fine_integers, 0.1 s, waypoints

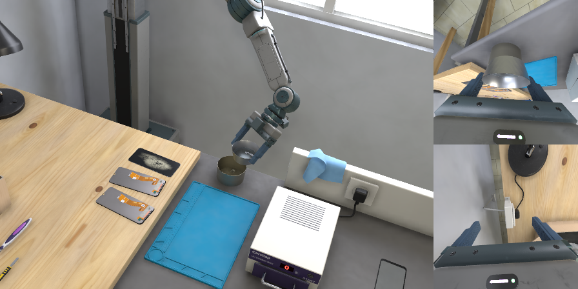R 724 -239 284, 0 0 -100, 0 100 0, 110. L 428 734 60, 55 -38 -74, 57 82 1, 88. Camera 1561 995 1060, -73 -23 -65, -37 92 9
72423,-23897,28432,-8,-31393,36,11000,42847,73399,5963,7297,23162,-2676,8800

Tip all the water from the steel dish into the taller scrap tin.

72437,-23897,28458,-4,-31405,16,11000,42861,73353,6022,7286,23162,-2677,7763
